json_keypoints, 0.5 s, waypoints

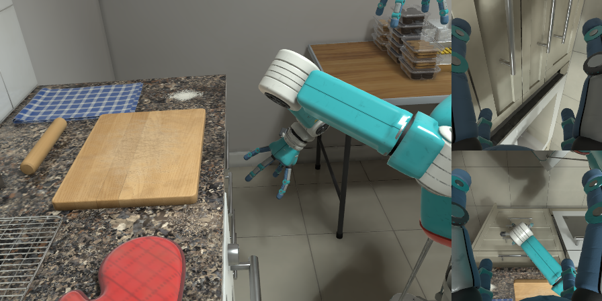R 290 -2 535, 0 0 -100, 0 100 0, 126, tips 0 -73 123, 72 0 123, 0 72 123, -72 0 123. L 538 217 114, 44 44 -78, 11 -89 -43, 126, tips 0 73 123, 73 0 123, 0 -73 123, -72 0 123. Camera -122 949 795, 63 -58 -52, -70 -71 -7
{"right": {"points": [290.7, -1.6, 655.3, 290.5, -74.6, 535.3, 290.4, 71.5, 535.4], "thumb": [0.0, -72.5, 123.2], "index": [72.4, 0.0, 123.3], "middle": [0.0, 72.4, 123.3], "ring": [-72.4, 0.0, 123.3]}, "left": {"points": [485.3, 164.6, 208.0, 546.5, 151.8, 82.2, 529.8, 282.3, 145.5], "thumb": [0.0, 72.7, 123.4], "index": [72.7, 0.0, 123.2], "middle": [0.0, -72.5, 123.1], "ring": [-72.3, 0.0, 123.0]}}

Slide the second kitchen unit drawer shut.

{"done": true}
